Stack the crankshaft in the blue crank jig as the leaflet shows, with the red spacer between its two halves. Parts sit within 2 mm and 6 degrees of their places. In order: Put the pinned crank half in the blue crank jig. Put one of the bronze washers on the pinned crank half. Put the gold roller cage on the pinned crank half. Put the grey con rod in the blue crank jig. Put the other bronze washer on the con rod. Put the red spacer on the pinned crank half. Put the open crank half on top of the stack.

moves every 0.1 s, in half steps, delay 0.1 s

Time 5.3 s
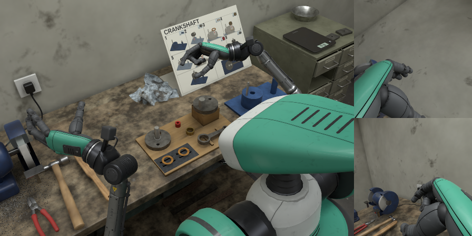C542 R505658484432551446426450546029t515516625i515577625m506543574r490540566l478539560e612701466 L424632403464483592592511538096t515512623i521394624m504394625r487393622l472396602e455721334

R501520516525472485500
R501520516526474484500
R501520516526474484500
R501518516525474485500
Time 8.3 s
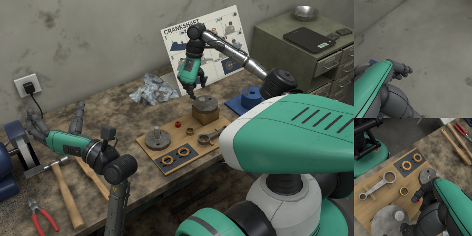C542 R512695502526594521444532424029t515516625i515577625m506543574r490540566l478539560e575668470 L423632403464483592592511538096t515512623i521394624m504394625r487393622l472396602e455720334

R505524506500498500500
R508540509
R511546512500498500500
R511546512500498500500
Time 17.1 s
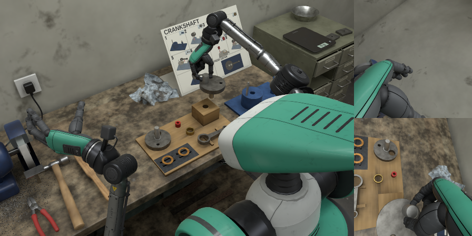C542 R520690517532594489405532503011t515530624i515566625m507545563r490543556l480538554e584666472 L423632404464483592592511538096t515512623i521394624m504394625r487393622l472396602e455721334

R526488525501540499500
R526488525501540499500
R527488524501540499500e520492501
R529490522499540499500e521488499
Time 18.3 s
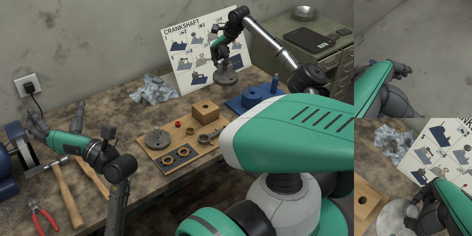C542 R537689534513594469441532574011t515530624i515566625m507545563r490543556l480538554e598666473 L423632404464483592592511538096t515512623i521394624m504394625r487393622l472396602e455721334

R535490520499540499500
R536488518501540499500
R535488517500540500500
R536488515499540499500
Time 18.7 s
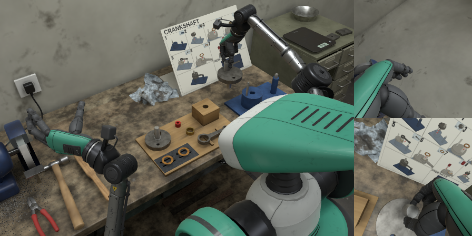C542 R543689538503594467465532588011t515530624i515566625m507545563r490543556l480538554e602666473 L423632404464483592592511538096t515512623i521394624m504394625r487393622l472396602e455721334

R536488515499540499500
R535488514500540500500
R535488514500542500500
R536488513499542499500e513492496 Le501500499
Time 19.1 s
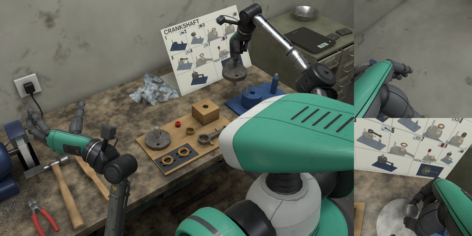C542 R550689542494595468491531594011t515530624i515566625m507545563r490543556l480538554e605666472 L423632404464483592592511538096t515512623i521394624m504394625r487393622l472396602e455721334

R536488513499540499500e511492498 Le501502499
R536488510497540500500e510494499 Le501500501
R536488510497540500500e507496499 Le501500501
R535488508499540501500e503494497
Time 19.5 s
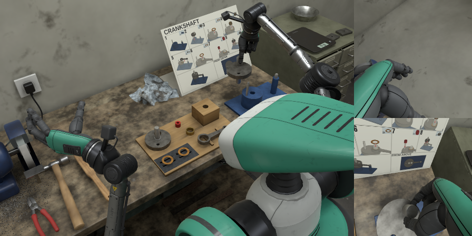C542 R557689546485595471519531593011t515530624i515566625m507545563r490543556l480538554e608665472 L423632404464483592592511538096t515512623i521394624m504394625r487393622l472396602e455721334

R535490503499540501500e510494496
R536492491499540501500
R538492479497540500500
R535492470499540501500
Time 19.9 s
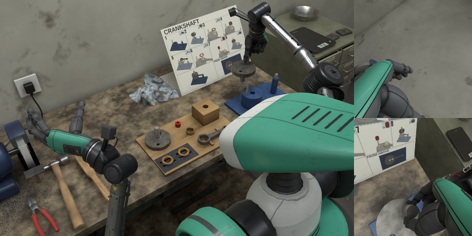C542 R564689547477594477545532584011t515530624i515566625m507545563r490543556l480538554e611665471 L424632404464483592592511538096t515512623i521394624m504394625r487393622l472396602e455721334

R535494464499540501500
R534494463499538501500
R530492467497534500500
R525492471497528500500
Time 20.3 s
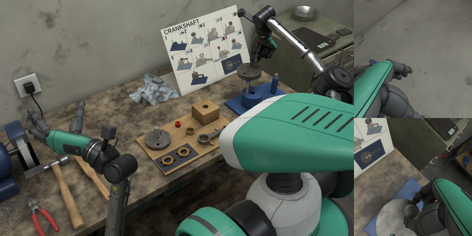C542 R570690542471594485566531568011t515530624i515566625m507545563r490543556l480538554e619667469 L424632404464483592592511538096t515512623i521394624m504394625r487393622l472396602e455721334

R518492478499522501500
R513492485499514501500
R507490490499508501500
hold
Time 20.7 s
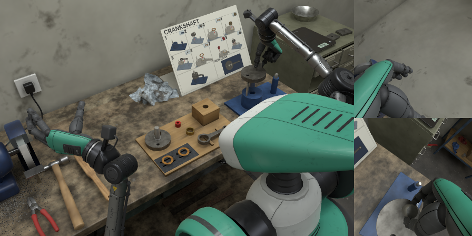C542 R574691538470595489577531556011t515530624i515566625m507545563r490543556l480538554e622668468 L424632404464483592592511538096t515512623i521394624m504394625r487393622l472396602e455721334

R502488496
hold
hold
R502488496498500504500
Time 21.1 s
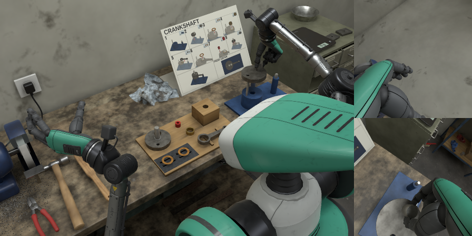C542 R574691537469595489577531555011t515530624i515566625m507545563r490543556l480538554e622668468 L423632404464483592592511538096t515512623i521394624m504394625r487393622l472396602e455721334

R503490494500498506500
R505492490500498508500
R506494486500496508500
R508492485500496511500
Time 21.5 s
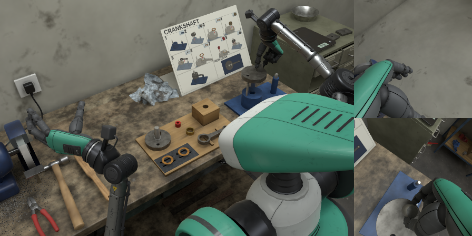C542 R575691537467594489576533556011t515530624i515566625m507545563r490543556l480538554e624669468 L423632404464483592592511538096t515512623i521394624m504394625r487393622l472396602e455721334

R508494485
R505494487498498507500
R502496490
R502498493
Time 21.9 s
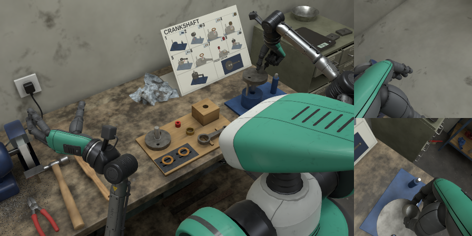C542 R576692535463592488574536557011t515530624i515566625m507545563r490543556l480538554e628670466 L424632404464483592592511538096t515512623i521394624m504394625r487393622l472396602e455721334

R502502496
R503502497
R502500496
R502500496
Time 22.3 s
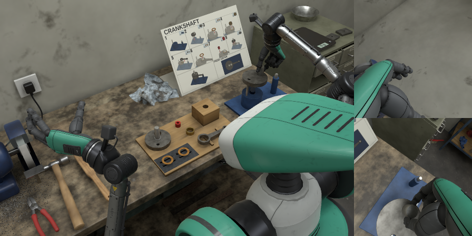C542 R576694534463592488573537557011t514530624i515566625m507545563r490543556l480538554e629671466 L424632404464483592592511538096t515512623i521394624m504394625r487393622l472396602e455721334

R502502496
R502502496
R502502496
R500500497
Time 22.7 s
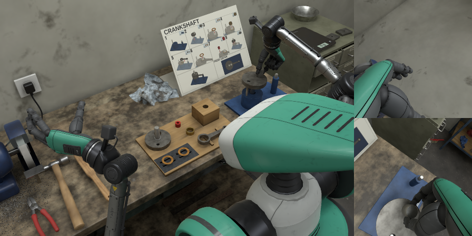C542 R576697534463592488573537557011t515530624i515566625m507545563r490543556l480538554e630671465 L424632404464483592592511538096t515512623i521394624m504394625r487393622l472396602e455721334

R500502497
R500502497
R502502496
R502500496
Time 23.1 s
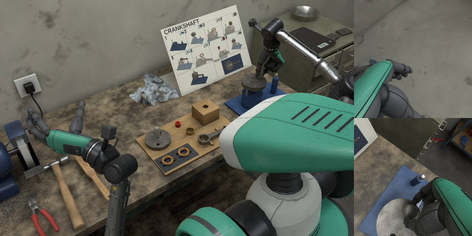C542 R575699534463592488573537557011t515530624i515566625m507545563r490543556l480538554e630672465 L424632404464483592592511538096t515512623i521394624m504394625r487393622l472396602e455721334

R503500497
R503500497
R502502496
R502502496
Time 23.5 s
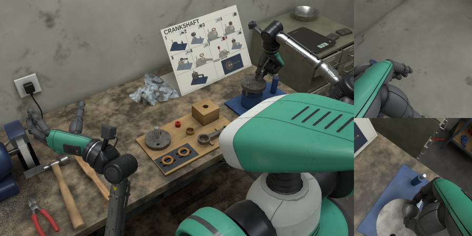C542 R576701534463592488573537557011t515530624i515566625m507545563r490543556l480538554e631672465 L424632404464483592592511538096t515512623i521394624m504394625r487393622l472396602e455721334

R502502496
R502500496
R500500497
R500502497
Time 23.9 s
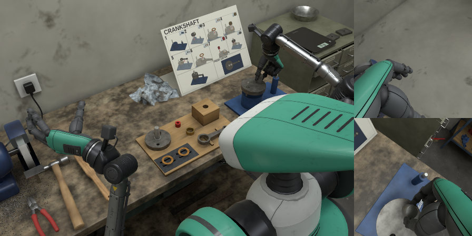C542 R576704534463592488573537557011t515530624i515566625m507545563r490543556l480538554e631673464 L424632404464483592592511538096t515512623i521394624m504394625r487393622l472396602e455721334

R500502497
R502502496
R502500496
R502502496
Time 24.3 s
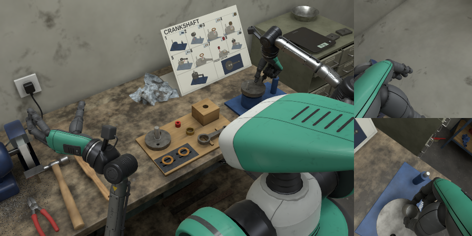C542 R575706534463592488573537557011t515530624i515566625m507545563r490543556l480538554e632674464 L424632404464483592592511538096t515512623i521394624m504394625r487393622l472396602e455721334

R502500496
R500500497
R501500499
R500502497
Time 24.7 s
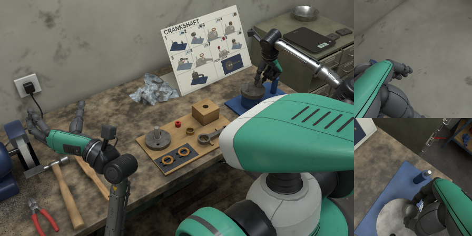C542 R575709534463592488573537557011t515530624i515566625m507545563r490543556l480538554e632674464 L424632404464483592592511538096t515512623i521394624m504394625r487393622l472396602e455721334

R502502496
R501490499
R500490497
R500490497
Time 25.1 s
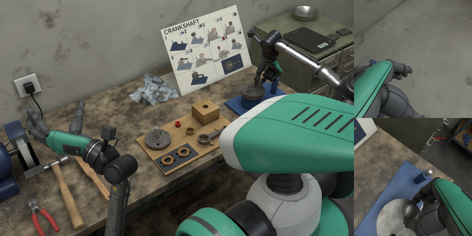C542 R575709534463592488573537557011t515530624i515566625m507545563r490543556l480538554e632674464 L424632403464483592592511538096t515512623i521394624m504394625r487393622l472396602e455721334

hold
hold
hold
R500498497501500501500t503525490i504474490l500500501
Rt501511497i502489497
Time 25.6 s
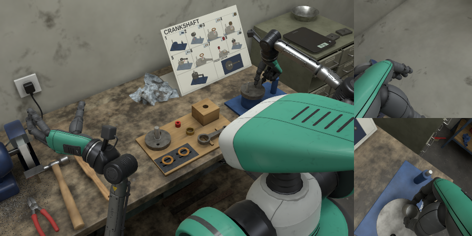C542 R575709534463592488573537557011t515530624i515566625m507545563r490543556l480538554e632674464 L424632404464483592592511538096t515512623i521394624m504394625r487393622l472396602e455721334

R500496494500500500500t501500500i501500500l501500500
Rt500499500i500501500l501500500
R500498497t500498500i500501500
Rt500497500i500501500
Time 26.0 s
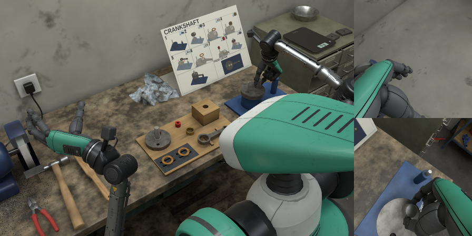C542 R575709534463592489573536557014t515528624i515570625m507545563r490543556l480538554e633674464 L424632403464483592592511538096t515512623i521394624m504394625r487393622l472396602e455721334

Rt500495500i500503500m500500501r500500501
Rt500489500i500510500m500499505r500499502l500500502
Rt500487500i500513500m500498507r500498506l499501504
Ri500507500m500499507r500499504
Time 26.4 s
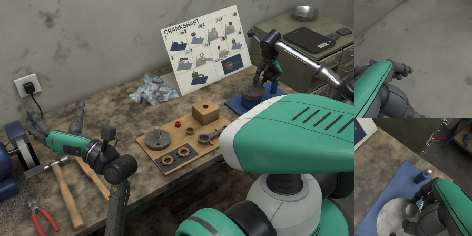C542 R575709534463592489573537557025t515520624i515577626m507544566r490542558l479538555e632674464 L423632403464483592592511538096t515512623i521394624m504394625r487393622l472396602e455721334

Ri500501500m500500506r500497504l500500503
Rt500499500r500498503
Rr500499503l500500502
hold
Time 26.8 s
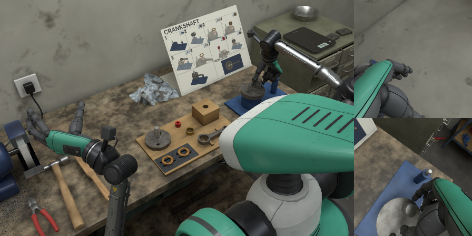C542 R575709534463592489573537557034t515513624i515581626m507544573r491539563l479538559e632674464 L424632403464483592592511538096t515512623i521394624m504394625r487393622l472396602e455721334

Rr500500502
R504486502m499500501r500500502
R507470502r500501501
R510462502
R507464502
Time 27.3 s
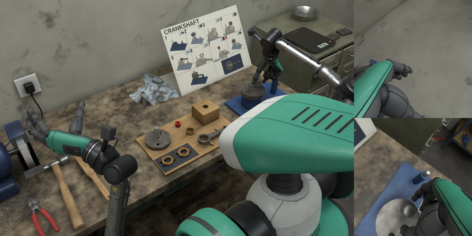C542 R576707534463592489573537557033t515513624i515580626m506544574r491540566l478539560e632674464 L424632403464483592592511538096t515512623i521394624m504394625r487393622l472396602e455721334

R504476502
R503490500
hold
hold
